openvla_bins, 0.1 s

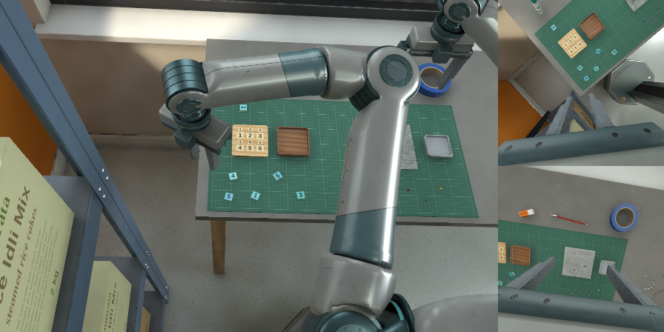R 412 -209 1090, -5 45 89, 100 3 5, 128. L -95 -17 931, 3 42 91, 85 47 -24, 40. Camera 1061, 6 -45 -89

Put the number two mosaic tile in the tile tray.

128 128 128 128 128 128 255 133 116 142 129 134 137 79
